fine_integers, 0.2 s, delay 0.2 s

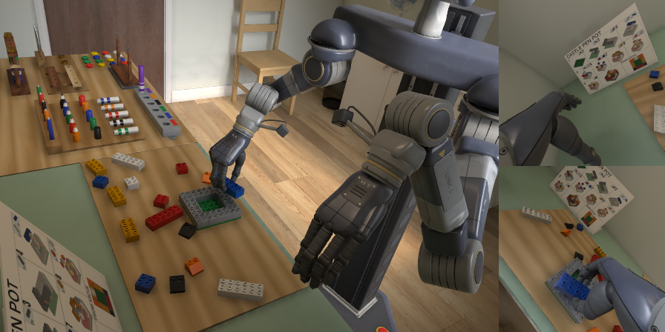R 378 -230 90, 0 0 -100, 99 10 0, 26, tips 15 26 124, 23 67 125, 7 67 125, -10 42 56, -22 42 51. L 547 187 288, 0 0 -100, -100 0 0, 96, tips 15 12 123, 21 -106 124, 4 -106 125, -13 -107 122, -28 -104 102. Base. Camera 962 393 718, -61 -57 -55, -74 66 12
37762,-22961,9010,21059,23305,-62,2609,1466,2558,12384,2343,6671,12499,659,6663,12520,-983,4203,5621,-2176,4150,5101,54697,18664,28790,22213,-22208,-41,9600,1503,1198,12309,2112,-10566,12424,401,-10620,12530,-1256,-10691,12154,-2816,-10436,10223,0,0,0

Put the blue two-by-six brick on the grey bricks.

37812,-21298,8451,24503,19615,-17,1092,1666,5258,11484,2243,5371,12099,572,5368,12025,-989,4322,5569,-2096,4065,5177,54718,18690,28742,22203,-22202,-26,9600,1501,1198,12309,2112,-10566,12424,401,-10620,12530,-1257,-10691,12154,-2817,-10436,10223,-2,-3,1
